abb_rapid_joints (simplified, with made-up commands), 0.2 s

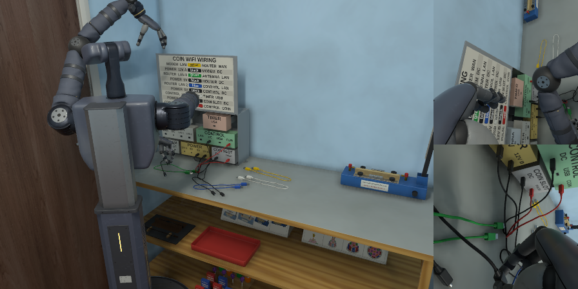R joints 88 9 -119 83 90 -105 127, 448 -127 851, -52 -16 -84, 41 -91 -8, 0, tips 15 37 124, 16 58 125, 7 44 66, -10 40 59, -21 40 53. L joints 143 -3 -85 42 -47 96 156, 423 -93 1450, 15 16 -97, -13 98 15, 96, tips 15 12 123, 21 -106 124, 4 -106 125, -13 -107 122, -28 -104 102. Torso joints 701. Base. Camera -1350 -373 1599, 94 -1 -35, -2 -100 -3
T_ROB_R: MoveAbsJ [88.4,9.2,-119.1,82.6,90.4,-104.7,126.8], v10, fine, tool0;
T_ROB_R: g_MoveTo 0.0;
T_ROB_R: Set_thumb [14.8,36.8,123.9];
T_ROB_R: Set_index [15.8,58.3,125.3];
T_ROB_R: Set_middle [6.8,43.7,65.9];
T_ROB_R: Set_ring [-9.7,40.1,58.6];
T_ROB_R: Set_little [-21.4,40.4,53.0];
T_ROB_L: MoveAbsJ [142.7,-3.4,-84.9,42.0,-46.8,96.4,156.2], v10, fine, tool0;
T_ROB_L: g_MoveTo 96.0;
T_ROB_L: Set_thumb [15.1,12.0,123.1];
T_ROB_L: Set_index [21.1,-105.7,124.2];
T_ROB_L: Set_middle [4.0,-106.2,125.3];
T_ROB_L: Set_ring [-12.5,-106.9,121.6];
T_ROB_L: Set_little [-28.1,-104.4,102.2];
Set_torso [701.0];
Set_base [0.0,0.0,0.0];

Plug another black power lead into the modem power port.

T_ROB_R: MoveAbsJ [93.3,10.5,-119.4,89.6,87.1,-102.2,123.5], v150, fine, tool0;
T_ROB_R: Set_thumb [16.8,53.8,117.9];
T_ROB_R: Set_index [18.8,42.4,118.3];
T_ROB_R: Set_middle [6.8,43.7,63.8];
T_ROB_R: Set_ring [-9.8,40.9,57.0];
T_ROB_R: Set_little [-21.2,41.1,51.6];
T_ROB_L: MoveAbsJ [142.6,-3.2,-84.9,42.6,-46.8,96.2,156.4], v20, fine, tool0;
T_ROB_L: Set_thumb [15.0,12.0,123.1];
T_ROB_L: Set_index [21.1,-105.6,124.2];
Set_torso [702.1];
Set_base [-0.1,0.0,0.0];
